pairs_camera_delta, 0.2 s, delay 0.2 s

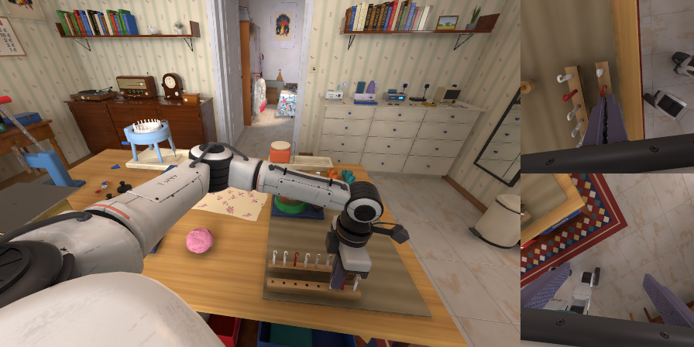R 434 169 85, 0 85 52, 70 38 -61, 128. L 191 273 523, 0 85 52, -10 52 -85, 3. Base. Head 46 32. Camera 572, 0 -85 -52

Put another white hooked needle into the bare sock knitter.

R: position x=+0 y=+0 z=+0 | L: position x=-7 y=-47 z=-26 rotation rx=+0.0 ry=+0.0 rz=-0.1 grip=-3 | base forward=+0 left=+0 turn_left=+0.0 | head pan=-0.1 tilt=+0.1
